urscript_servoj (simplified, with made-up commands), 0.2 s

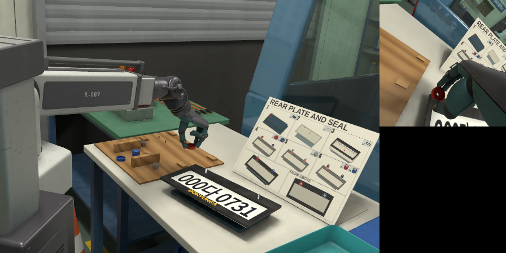R joints 26 82 44 -17 -49 30, 603 -299 931, 1 1 -100, 66 -75 0, 27, tips 15 23 122, 23 65 123, 7 65 123, -8 29 70, -17 31 61. Torso joints 703. Base. Camera -648 -539 1444, 92 19 -34, 22 -97 8
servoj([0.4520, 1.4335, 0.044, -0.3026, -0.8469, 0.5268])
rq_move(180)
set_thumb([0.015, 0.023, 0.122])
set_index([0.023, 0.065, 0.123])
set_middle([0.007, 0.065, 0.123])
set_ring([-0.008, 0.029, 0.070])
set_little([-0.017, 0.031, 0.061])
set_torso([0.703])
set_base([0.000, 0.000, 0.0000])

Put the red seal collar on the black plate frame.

servoj([0.5392, 1.4345, 0.042, -0.2810, -0.8345, 0.4729])
rq_move(220)
set_thumb([0.016, 0.030, 0.121])
set_index([0.023, 0.062, 0.122])
set_middle([0.006, 0.061, 0.122])
set_ring([-0.009, 0.029, 0.068])
set_little([-0.016, 0.031, 0.062])
set_base([0.000, 0.000, 0.0004])
